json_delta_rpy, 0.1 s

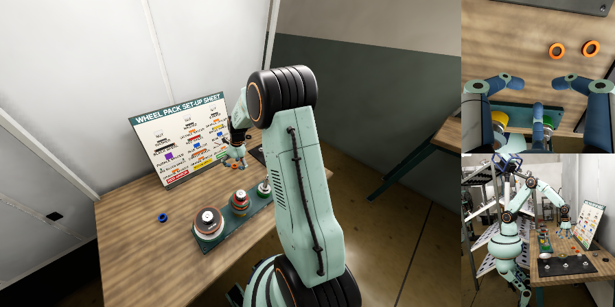R 455 -178 936, 0 1 -100, -40 -92 -1, 48, tips 0 -32 133, 28 16 133, -27 16 133. Base. Head -36 44. Camera 39 161 1536, 58 -43 -69, -59 -80 0

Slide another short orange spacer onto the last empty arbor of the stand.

{"arm": {"position": {"x": 12.9, "y": -8.4, "z": -11.8}, "rotation": {"roll": -0.2, "pitch": -0.2, "yaw": 4.0}}}
